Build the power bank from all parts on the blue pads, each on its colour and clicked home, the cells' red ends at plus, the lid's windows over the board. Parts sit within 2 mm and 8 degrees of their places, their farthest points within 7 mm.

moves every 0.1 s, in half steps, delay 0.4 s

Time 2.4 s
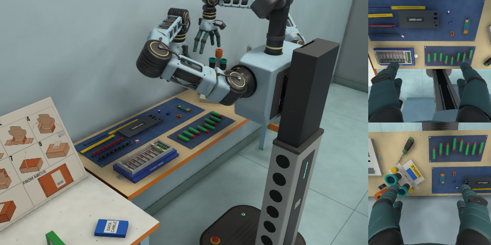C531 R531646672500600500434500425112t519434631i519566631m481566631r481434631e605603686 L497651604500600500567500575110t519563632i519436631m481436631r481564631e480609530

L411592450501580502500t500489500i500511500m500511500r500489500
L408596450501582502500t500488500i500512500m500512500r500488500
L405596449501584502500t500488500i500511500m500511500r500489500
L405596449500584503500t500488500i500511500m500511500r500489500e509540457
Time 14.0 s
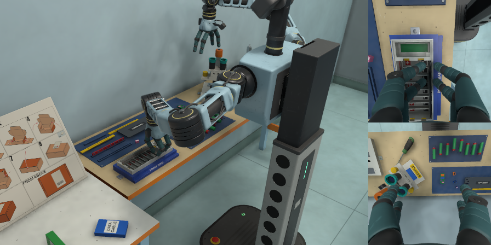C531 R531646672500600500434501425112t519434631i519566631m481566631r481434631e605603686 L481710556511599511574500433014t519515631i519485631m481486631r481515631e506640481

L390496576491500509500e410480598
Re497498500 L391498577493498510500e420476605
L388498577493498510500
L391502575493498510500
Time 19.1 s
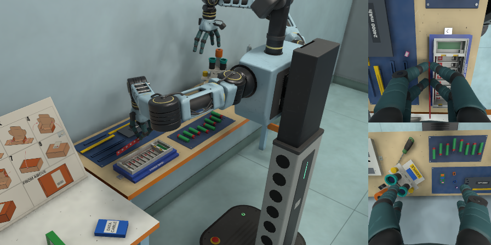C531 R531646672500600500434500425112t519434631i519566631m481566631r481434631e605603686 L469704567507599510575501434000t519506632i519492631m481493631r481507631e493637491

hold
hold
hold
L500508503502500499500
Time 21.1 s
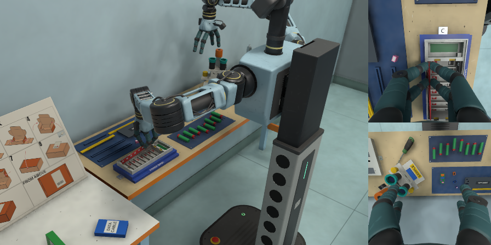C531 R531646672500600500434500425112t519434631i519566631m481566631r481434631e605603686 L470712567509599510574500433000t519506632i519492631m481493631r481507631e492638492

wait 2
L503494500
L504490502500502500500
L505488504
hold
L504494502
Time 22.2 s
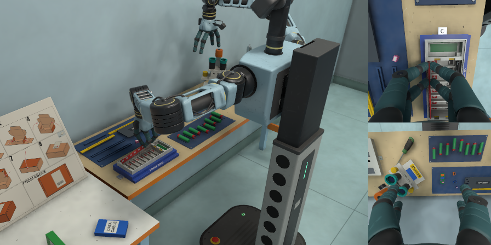C531 R531646672500600500434501425112t519434631i519566631m481566631r481434631e605603686 L470711567509599510574500432000t519506632i519492631m481493631r481507631e492638492

L500500500
L500502500i500515493m500511495
L500504500
hold
L502504499
L500504497
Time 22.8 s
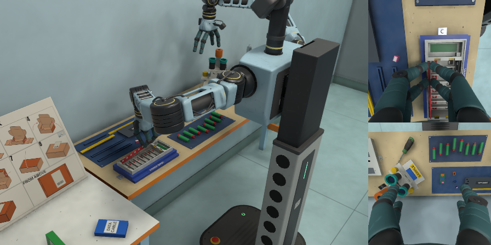C531 R531646672500600500434501425112t519434631i519566631m481566631r481434631e605603686 L469711567510599510574500432000t519506632i519492631m481493631r481507631e492638492

L500504497
L500502497
hold
hold
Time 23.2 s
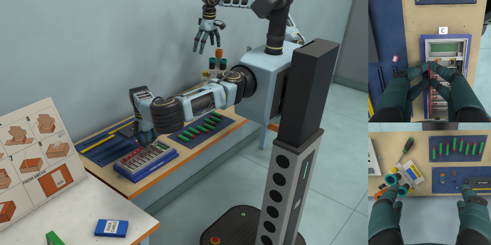C531 R531646672500600500434501425112t519434631i519566631m481566631r481434631e605603686 L469712567509599510574500432000t519506632i519492631m481493631r481507631e492638493

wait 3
L500500497
hold
hold
Lt500493497i500511495m500509497r500491496
Lt500498499i500504499m500503499r500497499
Lt500501500i500499500m500499500r500501500
Lt500503500i500497500m500497500r500503500
Lt500505500i500495500m500495500r500505500
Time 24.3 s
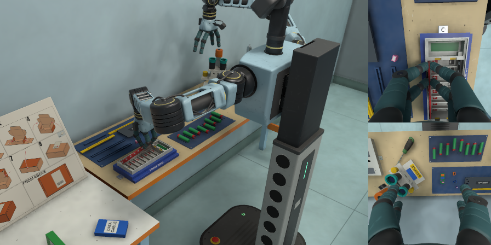C531 R531646672500600500434500425112t519434631i519566631m481566631r481434631e605603686 L469712567509599510574500432000t519507632i519491632m481492631r481508631e492638492

L502498499t500508499i500494499m500493499r500507500
Lt500505499i500497499m500496499r500504500
Lm500498500r500501500
L503496500
L502488499499498498500
L500480497497488500500
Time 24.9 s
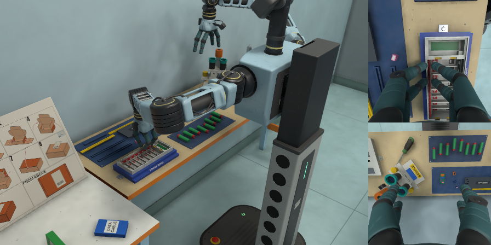C531 R531646672500600500434501425112t519434631i519566631m481566631r481434631e605603686 L469712567509599510574500432013t519514631i519486631m481486631r481514631e492638492

L498478487492456499500
L495482476489422498500
L493488466486394498500
L491492463484382499500
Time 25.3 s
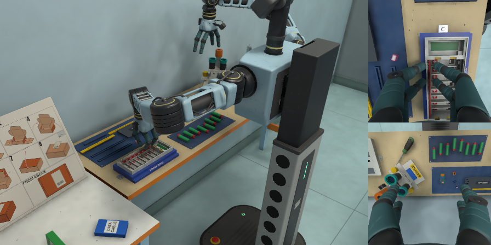C531 R531646672500600500434501425112t519434631i519566631m481566631r481434631e605603686 L469711566510599510574499433013t519515631i519486631m481485631r481514631e492638492

L489496461486376500500e518506484
Re500504500 L491500463487374502500e517510486
L491504463488376504500e518510487
L492506464488382504500e515508490
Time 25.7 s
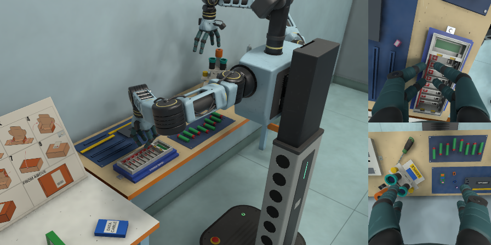C531 R531646672500600500434500425112t519434631i519566631m481566631r481434631e605603686 L468708563507599508596495472013t519515631i519486631m481485631r481514631e495638490

L494514470491402504500
L497518478495428503500
L499518488497460502500
L501512494498482501500
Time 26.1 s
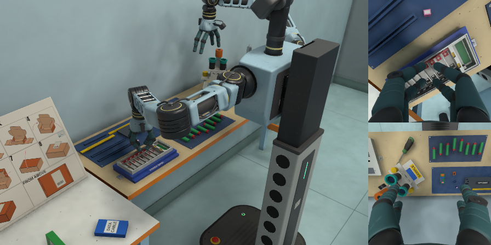C531 R531646672500600500434500425112t519434631i519566631m481566631r481434631e605603686 L465709556502600503590497543013t519515631i519486631m481485631r481514631e498639487

L502506499
hold
L503500500
hold
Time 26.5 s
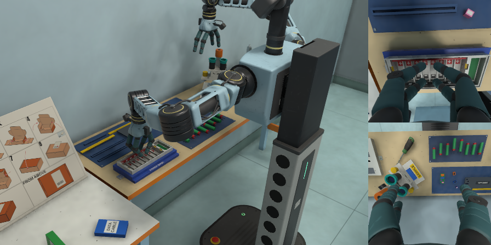C531 R531646672500600500434501425112t519434631i519566631m481566631r481434631e605603686 L464712552500600500566500575013t519515631i519486631m481485631r481514631e499640486

hold
hold
hold
L504498502
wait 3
L502502499t500496500i500505500m500505500r500495500
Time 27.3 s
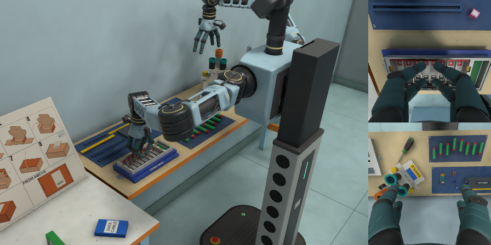C531 R531646672500600500434501425112t519434631i519566631m481566631r481434631e605603686 L464713552500600500566500575013t519515631i519486631m481485631r481514631e499640486

L502508499
L503516500t500496500m500505500
L503520500t500496500i500505500m500505500r500495500
L503524500t500496500i500505500m500505500r500495500
L502526499t500496500m500505500
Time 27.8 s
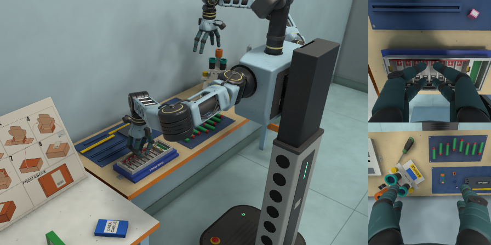C531 R531646672500600500434501425112t519434631i519566631m481566631r481434631e605603686 L464713552500600500566500575007t519512631i519489631m481488631r481511631e499639486

L502526499t500495500i500505500r500497500
L502524499t500497499i500505498m500505498r500495498
L500510497t500492497i500513495m500513494r500487494
L500496497t500488494i500521490m500520489r500480489
